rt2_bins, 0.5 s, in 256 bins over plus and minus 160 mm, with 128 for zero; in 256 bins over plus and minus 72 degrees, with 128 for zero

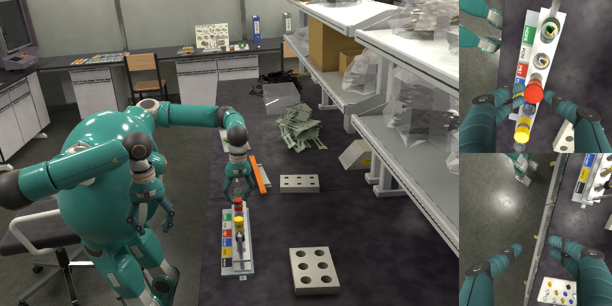R 360 -398 1100, 0 0 -100, 85 53 0, 42, tips 0 -30 146, 12 29 146, -12 29 147. L 472 6 958, -5 -5 -100, 88 46 -7, 28, tips 0 21 144, 12 -24 147, -12 -24 146. Base. Camera 851 -1170 1702, -29 86 -42, 96 28 -8

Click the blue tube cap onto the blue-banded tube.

0 128 128 128 128 128 128 170 128 128 128 128 128 128 128 128 128 103 205 139 129 127 128 164 128 134 129 128 124 128 128 125 128 128 128 128
